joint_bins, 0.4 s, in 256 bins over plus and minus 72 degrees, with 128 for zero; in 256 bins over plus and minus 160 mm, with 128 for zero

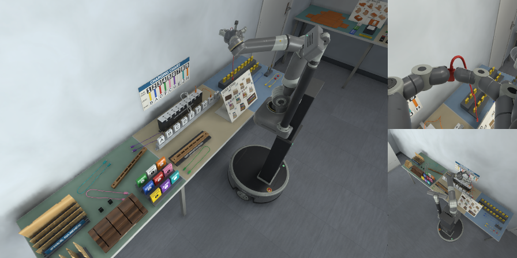R joints -25 -9 18 101 140 -114 49, 495 60 747, 62 -77 -16, -79 -60 -14, 5, tips 0 -16 158, 30 94 177, 0 12 161, -30 94 177. Torso joints 799. Base. Camera -186 1324 1442, 40 -51 -76, -79 -61 0

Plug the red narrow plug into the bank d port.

112 127 135 132 129 134 130 0 128 132 126 128 128 128 128 123 126 128 128 128 127 128 128 128
